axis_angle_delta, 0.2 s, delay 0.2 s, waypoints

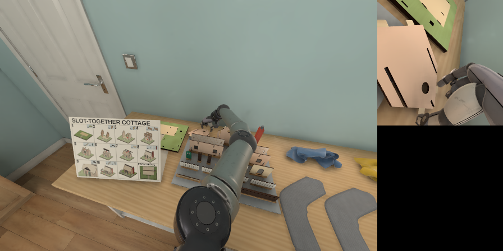R 124 -732 34, -8 -5 -100, 94 -33 -5, 36, tips 13 6 105, 13 71 105, 5 37 62, -9 34 55. Base. Head -75 40. Camera 71 -85 602, 20 -74 -64, -96 -27 0

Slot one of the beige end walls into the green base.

position: -0.8 0.5 -0.1; rotation: 0.06 -0.11 0.99 10.7; gripper: 2.3; thumb: 0.0 0.8 0.0; index: 0.0 -0.9 0.0; middle: 0.0 0.0 0.0; ring: 0.0 0.0 -0.2
base: 0.0 0.0 0.0
head: 0.1 0.0
